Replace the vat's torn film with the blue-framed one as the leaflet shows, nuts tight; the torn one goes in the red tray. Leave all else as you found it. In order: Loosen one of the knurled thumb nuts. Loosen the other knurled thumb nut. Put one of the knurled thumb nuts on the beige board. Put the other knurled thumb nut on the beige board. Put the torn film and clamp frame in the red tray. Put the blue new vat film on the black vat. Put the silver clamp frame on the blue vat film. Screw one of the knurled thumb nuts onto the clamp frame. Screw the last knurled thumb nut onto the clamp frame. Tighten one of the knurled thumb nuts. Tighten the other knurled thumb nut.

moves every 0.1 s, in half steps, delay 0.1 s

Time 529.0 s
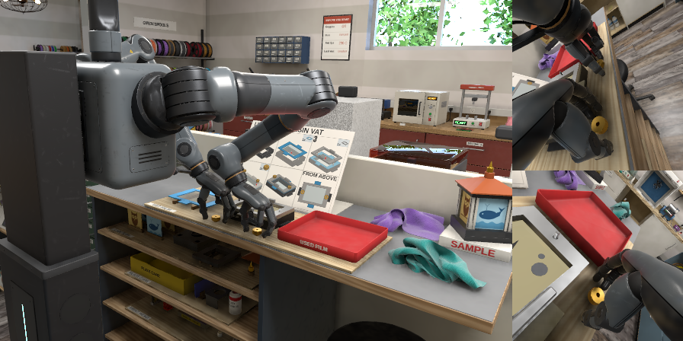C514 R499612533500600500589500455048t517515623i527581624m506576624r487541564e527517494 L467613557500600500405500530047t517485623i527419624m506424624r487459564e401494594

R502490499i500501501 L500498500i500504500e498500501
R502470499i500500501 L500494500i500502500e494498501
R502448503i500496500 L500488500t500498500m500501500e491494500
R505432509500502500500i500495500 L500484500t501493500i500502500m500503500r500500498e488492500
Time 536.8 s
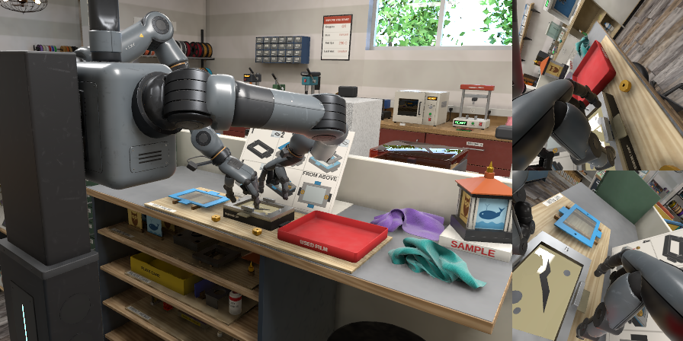C514 R512600581500600500432500574049t517501623i527588623m506544575r487541566e532529482 L489600553521594527413505549039t517491617i527415621m506456575r487460567e421481577

R500520500t500511491i500497498 L499520498t500497494i500503493
R500516500t500505499i500497501m500500498r500500499 L499516498t500499499i500501500e501520511
R498514501t500500497i500498496m500500499r500499500 L499516498t501495498i500504500m500500498r500500498
R498512501t500499500i500499499 L500514500t500499500i500501499m500499500r500500499
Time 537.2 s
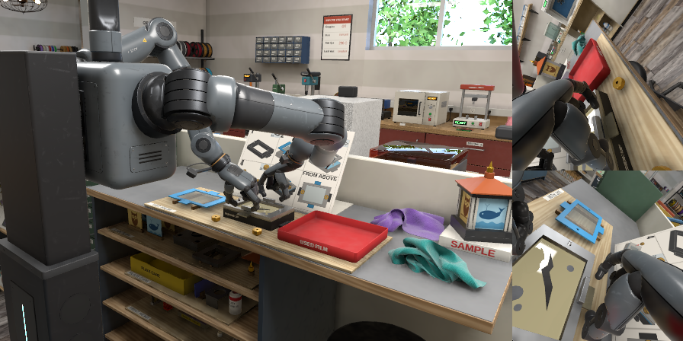C514 R513604581500600500432500574033t517513615i527582617m506544575r487541566e531531483 L489604552521594528413505549032t517487610i527420613m506456575r487460567e422484578

R500512500t500503499i500498500m500500499r500500499 L500512500t500497500i500504498m500500499r500500499
R500512500t500501496i500500497m500500501r500501500 L499512498t500495500i499506498m500500497r500500497
R499512498t500501499i500498497 L499512498t500501499i500499498m500500501r500500501
R499512498t500503500i500496498m500500498r500500498 L500512500t500503499m500500502
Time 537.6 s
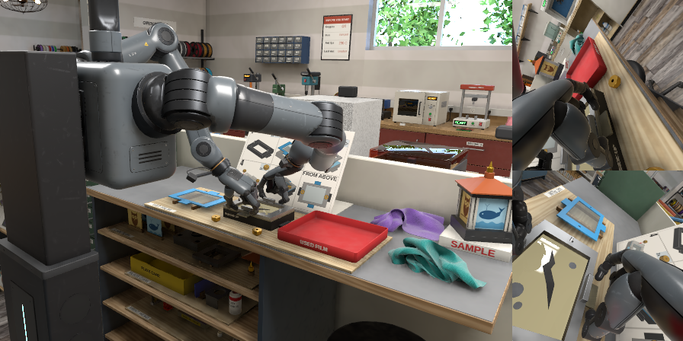C514 R512607581500600500432500574030t517514613i527578614m506544574r487540566e530532483 L489607552521594528413505549026t517483610i527424611m506456573r487460565e423487579

R500510500t500499500i500501500m500500501r500500501 L498510501
R500508500t500502498i500499499m500500499r500499500 L498508501
R500504500t500505498i500497499m500500497r500500498 L500506500
Rt500498500i500502500m500500501r500500501
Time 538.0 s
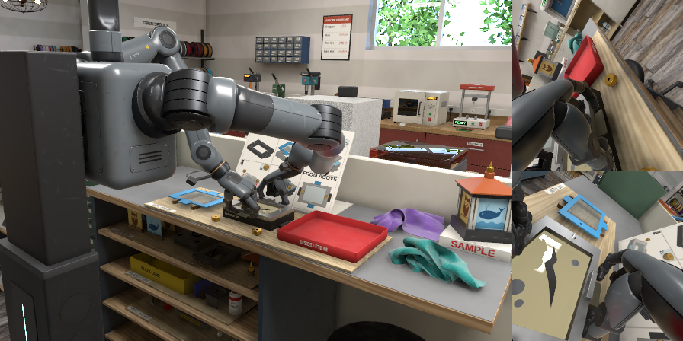C514 R512609581500600500432500574029t517515612i527577612m506544574r487540566e530534483 L489609552521594528413505549030t517486609i527421610m506456575r487460566e424489580

Rt500500499i500500499m500500501r500501500 L500502500
Rt500496498i500503499m500500503r500500502
Rt500500499i500500499m500500501
Rt500504500i500496499m500500497r500500498
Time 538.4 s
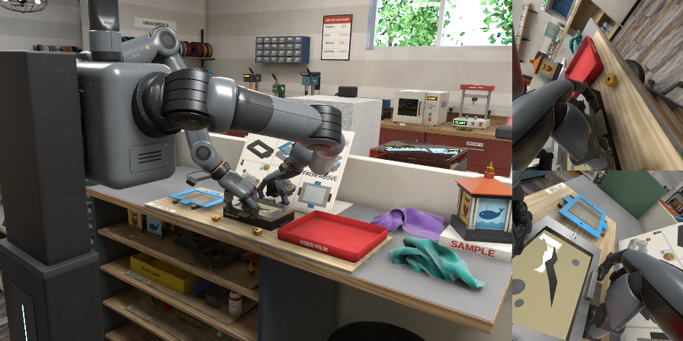C514 R512610581500600500432500574029t517515610i527577610m506544575r487540566e530534483 L489609552522594528413505549031t517486609i527421610m506456575r487460566e424489580

Rt500503498i500496499m500500501r500500501 Lt500495499i499506499
Rt500508498i499492499m500500501r500500501 Lt500489499i499511499
Rt500507498 Lt500498500i500501500
Rt500503499i500499499 Lt501495498i500504498m500500498r500500498
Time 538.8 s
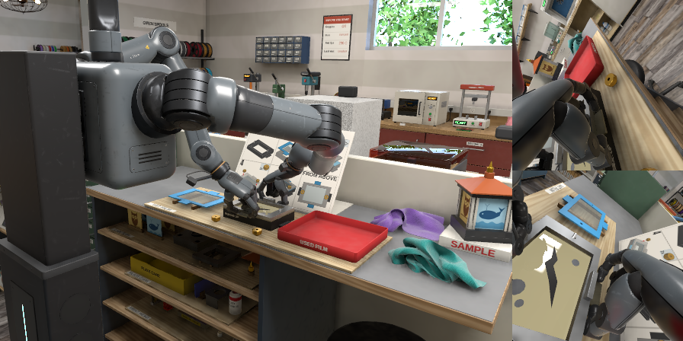C514 R512609581500600500432500574020t517521608i526571610m506544575r487540567e530534484 L489609552522594528413505549021t517479608i526428609m506456575r487460566e424489580

Rt500499499i500497498 Lt501498499m500500497r500500497
Rt501500499i500495498m500500498r500500498 Lt500496499r500500497
Rt501501499m500500497r500500497 Li500503500m500500497r500499498
Rt501503500i500495499 Lt500495499i500504499m500500497r500499498
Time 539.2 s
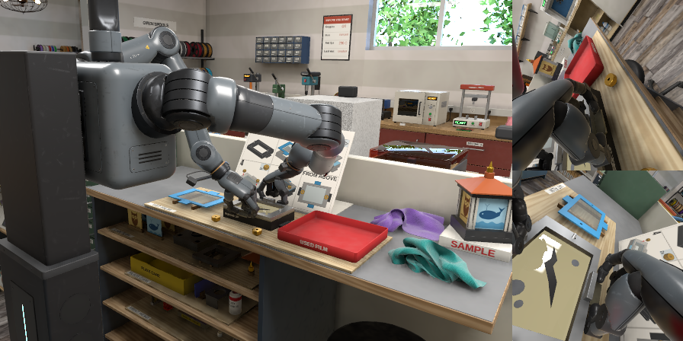C514 R512609581500600500432500574020t517520607i526571609m506544574r487540566e530534484 L489609552521594528413505549020t517479607i526429608m506456572r487460563e424489580

Rt500504499i499494498m500500497r500500497 Lt500494499i499505499
Rm500500497 Lt501493499i500506499m500500498r500500498
Rt500505499i499492498r500501498 Lt501493498i500507498m500500498
Rt500506499m500500498r500501498 Lt501492498r500500498
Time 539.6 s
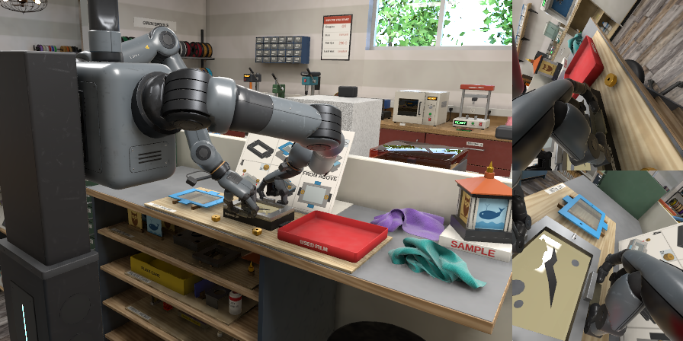C514 R512609581500600500432500574020t517521608i526571609m506544570r487541562e530534484 L489609552521594528413505549020t517479608i526429608m506456568r487459561e424489580

Ri499491497m500500498 Lt501491498i500508498m500500498
Rt501507498r500500498
Rt501508497i499490496m500500498 Lt501490497i499509497r500499499
hold
Rt501509498i499489496r500501499 Lt501489496i499510496m500500498r500499498
hold
Rt501510497i499487495m500501498r500501498 Lt501487496i499512496
hold
Rt501512496i499486494 Le491510512
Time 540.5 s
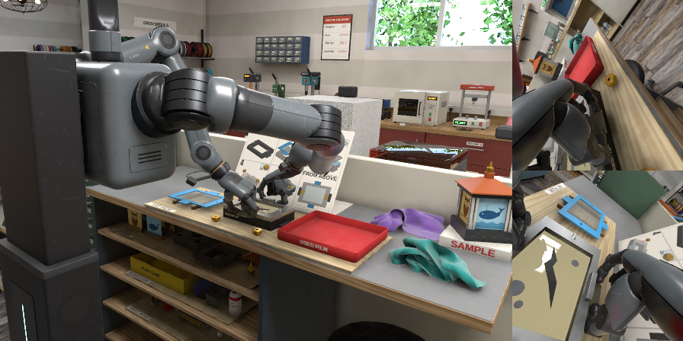C514 R512609581500600500432500574020t517521608i526570609m506544566r487542559e530534483 L489609552521594528413505549020t517479608i526429608m506456565r487458558e424489580

Lm500499499r500500499e471528535
Le459542546
Le459544542
L500504500e458546540
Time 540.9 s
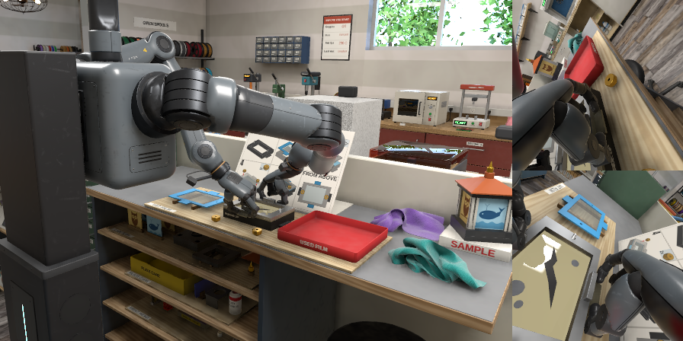C514 R512609581500600500432500574020t517521608i526570609m506545565r487542558e530534483 L489609552521594528413505549020t517479608i526429609m506455564r486458557e416496588

Le458550535
Rm500500499r500500499 Le455550535
Le458554528
Le458558524
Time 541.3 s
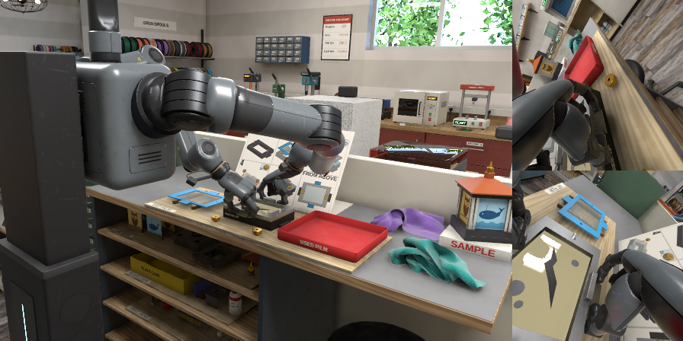C514 R512609581500600500432500574020t517521608i526570609m506545564r486542557e530534483 L489609552521594528413505549020t517479608i526429609m506455564r486458557e409504593

Le456558523
L502504499e458564519
Le457566513
Le457568509
